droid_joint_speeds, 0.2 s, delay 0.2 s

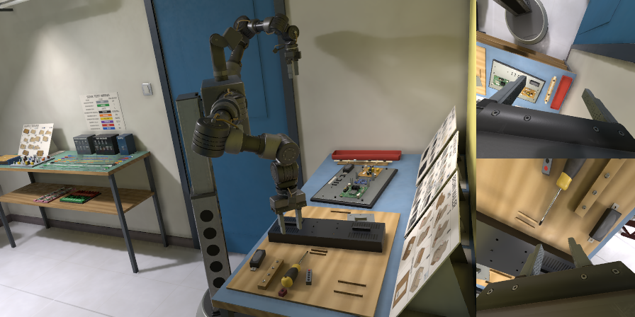R joints 89 108 -112 123 -71 -12 -1, 195 -579 104, 0 0 -100, -97 -23 0, 49. L joints 156 32 -129 110 -77 51 128, 431 289 509, 0 0 -100, 44 90 0, 110. Torso joints 814. Base. Camera 26 -1750 738, 2 95 -30, 99 -7 -15

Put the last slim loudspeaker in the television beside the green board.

[0.00, 0.66, -0.13, 0.01, 0.12, -0.03, 0.49, 0.53, 0.00, 0.01, 0.01, 0.02, 0.01, -0.01, 0.02, 0.00, 0.004, 0.000, 0.000, 0.00]
